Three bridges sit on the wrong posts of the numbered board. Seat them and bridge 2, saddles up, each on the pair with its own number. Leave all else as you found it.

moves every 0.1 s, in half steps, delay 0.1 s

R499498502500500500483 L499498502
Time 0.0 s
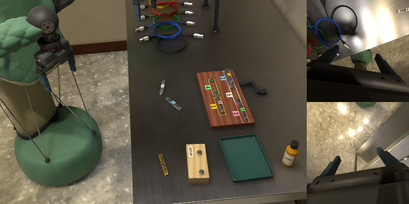C543 R415676468500600500552500585110e304641412 L484676572500600500448500415110e491639697

R508498503500504500500
R521496501501510498500
R545496500503520499500
R571498500504532500500
R596498501506544499500e585474511
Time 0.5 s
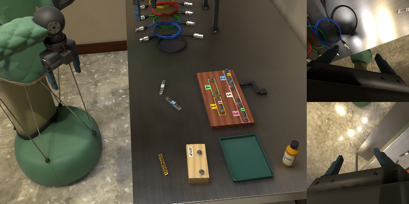C543 R424676468500600502564498577093e312639413 L484676572500600500448500415110e491639697

R614498503507552497500e596470516
R619496502507554497500e601474519
R623496499507556497500e604478523
R624498498507558497500e606482527
R623496499507556497500e604484530
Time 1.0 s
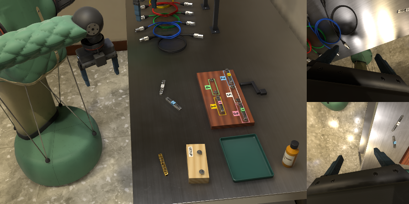C543 R456676468503600508593494536093e336631418 L484676572500600500448500415110e491639697

R623496499506556494500e605486533
R621496498506556494500e603490536
R625498496507558497500e607494541
R623498497507556497500e604498544
R624496498506556494500e606500550
